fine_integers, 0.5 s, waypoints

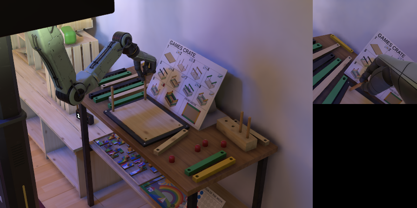R 628 122 142, 0 -3 -100, 100 -2 0, 0, tips 13 46 148, 28 61 150, 8 53 84, -13 50 74. Base. Camera -605 -1615 1289, 51 68 -52, 80 -60 0
62831,12227,14234,22238,21863,-264,0,1333,4566,14842,2794,6073,15035,826,5331,8353,-1349,5026,7440,0,0,0

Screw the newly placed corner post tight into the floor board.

62866,12159,14214,22242,21851,-274,0,2370,5145,14539,2308,5808,14861,827,5326,8315,-1348,5025,7451,6,0,6
